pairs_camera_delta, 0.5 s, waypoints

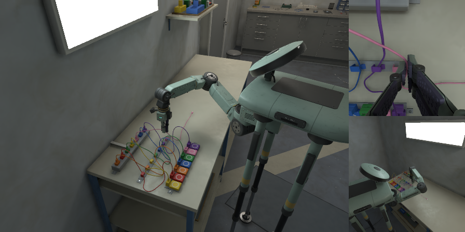R -61 85 1431, 1 82 57, 37 -53 76, 2. Base. Camera 1810, -1 -82 -57

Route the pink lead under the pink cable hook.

position x=-15 y=+30 z=+13 rotation rx=+0.4 ry=+5.4 rz=+3.6 grip=-2
